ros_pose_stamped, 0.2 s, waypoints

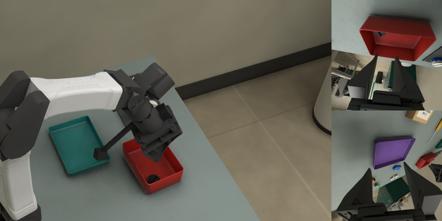R 231 -64 91, 26 53 -81, -35 83 44, 75. L 409 360 82, 48 -11 -87, 11 99 -7, 39. Camera 38 -350 1120, 33 59 -74, 90 -42 6
right_pose: {position: {x: 0.2312, y: -0.0639, z: 0.0907}, orientation: {x: -0.140, y: 0.940, z: 0.258, w: 0.176}}
right_gripper: {position: 0.0750}
left_pose: {position: {x: 0.4087, y: 0.3603, z: 0.0824}, orientation: {x: 0.044, y: 0.966, z: -0.046, w: 0.251}}
left_gripper: {position: 0.0392}

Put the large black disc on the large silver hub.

left_pose: {position: {x: 0.4022, y: 0.3407, z: 0.0809}, orientation: {x: 0.055, y: 0.971, z: -0.056, w: 0.227}}
